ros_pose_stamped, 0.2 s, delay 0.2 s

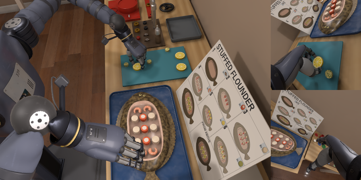R 458 -260 310, 0 0 -100, 100 0 0, 96, tips 15 -12 123, 21 106 124, 4 106 125, -13 107 122, -28 104 102. L 483 302 26, 1 0 -100, -74 67 0, 25, tips 15 -20 124, 15 -76 125, 6 -43 71, -10 -40 63, -21 -39 57. Base. Camera 565 -485 824, -9 62 -78, 99 0 -11
right_pose: {position: {x: 0.4577, y: -0.2595, z: 0.3102}, orientation: {x: -0.707, y: -0.707, z: 0.000, w: 0.000}}
right_gripper: {position: 0.0960}
right_thumb: {thumb_x: 0.0149, thumb_y: -0.0120, thumb_z: 0.1231}
right_index: {index_x: 0.0211, index_y: 0.1056, index_z: 0.1242}
right_middle: {middle_x: 0.0039, middle_y: 0.1063, middle_z: 0.1253}
right_ring: {ring_x: -0.0125, ring_y: 0.1067, ring_z: 0.1216}
right_little: {little_x: -0.0281, little_y: 0.1044, little_z: 0.1022}
left_pose: {position: {x: 0.4834, y: 0.3019, z: 0.0265}, orientation: {x: -0.408, y: 0.913, z: -0.001, w: 0.003}}
left_gripper: {position: 0.0249}
left_thumb: {thumb_x: 0.0150, thumb_y: -0.0198, thumb_z: 0.1239}
left_index: {index_x: 0.0149, index_y: -0.0759, index_z: 0.1253}
left_middle: {middle_x: 0.0063, middle_y: -0.0434, middle_z: 0.0711}
left_ring: {ring_x: -0.0095, ring_y: -0.0404, ring_z: 0.0630}
left_little: {little_x: -0.0210, little_y: -0.0393, little_z: 0.0569}
base: {forward: 0.0000, left: 0.0000, turn_left: 0.000}

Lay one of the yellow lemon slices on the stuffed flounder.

right_pose: {position: {x: 0.4580, y: -0.2593, z: 0.3101}, orientation: {x: -0.707, y: -0.707, z: 0.000, w: 0.000}}
left_pose: {position: {x: 0.4836, y: 0.2880, z: 0.0555}, orientation: {x: -0.407, y: 0.913, z: 0.002, w: 0.000}}
left_gripper: {position: 0.0093}
left_thumb: {thumb_x: 0.0160, thumb_y: -0.0308, thumb_z: 0.1219}
left_index: {index_x: 0.0162, index_y: -0.0644, index_z: 0.1235}
left_middle: {middle_x: 0.0063, middle_y: -0.0435, middle_z: 0.0660}
left_ring: {ring_x: -0.0095, ring_y: -0.0404, ring_z: 0.0582}
left_little: {little_x: -0.0206, little_y: -0.0393, little_z: 0.0542}
